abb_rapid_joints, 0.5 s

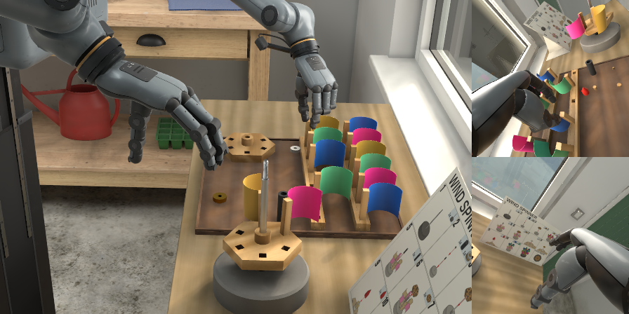R joints 53 124 -59 134 -108 29 -131, 466 -294 379, 22 1 -98, 97 6 22, 96, tips 17 -13 122, 29 106 123, 6 107 125, -18 107 121. L joints -6 78 -19 112 88 -34 -25, 480 356 154, 3 -7 -100, -78 63 -7, 12, tips 17 -27 124, 25 -66 125, 6 -44 75, -13 -40 67. Torso joints 780. Base. Camera 828 -1047 812, -31 83 -47, 93 36 2
T_ROB_R: MoveAbsJ [52.9,123.5,-58.9,134.3,-108.0,29.5,-131.3], vmax, fine, tool0;
T_ROB_R: g_MoveTo 96.0;
T_ROB_R: Set_thumb [16.9,-12.7,121.9];
T_ROB_R: Set_index [29.1,106.0,123.5];
T_ROB_R: Set_middle [5.6,107.0,124.6];
T_ROB_R: Set_ring [-18.0,106.8,121.1];
T_ROB_L: MoveAbsJ [-5.9,77.8,-18.7,112.2,87.7,-34.4,-25.3], vmax, fine, tool0;
T_ROB_L: g_MoveTo 11.7;
T_ROB_L: Set_thumb [17.1,-26.8,123.7];
T_ROB_L: Set_index [25.2,-66.1,125.3];
T_ROB_L: Set_middle [5.6,-43.9,74.8];
T_ROB_L: Set_ring [-13.1,-40.3,66.6];
Set_torso [780.1];
Set_base [0.0,0.0,0.0];

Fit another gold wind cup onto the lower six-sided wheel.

T_ROB_R: MoveAbsJ [52.9,123.5,-58.9,134.2,-107.9,29.5,-131.3], vmax, fine, tool0;
T_ROB_R: Set_thumb [16.8,-12.7,121.9];
T_ROB_R: Set_index [29.1,105.9,123.5];
T_ROB_L: MoveAbsJ [-5.9,73.1,-10.5,91.2,109.2,-50.9,-61.0], vmax, fine, tool0;
T_ROB_L: g_MoveTo 11.3;
T_ROB_L: Set_thumb [17.2,-26.7,123.7];
T_ROB_L: Set_index [25.6,-66.5,125.4];
T_ROB_L: Set_middle [5.6,-43.9,74.9];
T_ROB_L: Set_ring [-13.3,-40.4,66.2];
Set_base [-0.1,0.0,0.0];
